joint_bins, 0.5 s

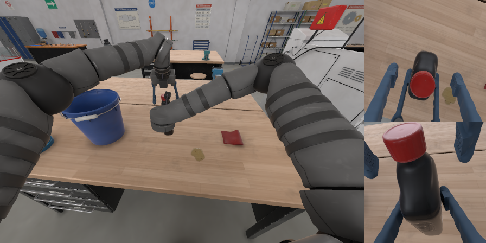R joints 113 15 -120 108 -161 90 -92, 653 -48 196, 83 -11 -54, -13 -99 0, 57. L joints 110 0 -99 56 -112 100 17, 672 -51 280, 29 -4 -96, -13 -99 0, 105. Camera 105 -18 580, 77 -16 -62, -20 -98 0

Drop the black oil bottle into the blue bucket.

128 128 128 128 128 128 128 97 118 126 126 125 126 119 131 216
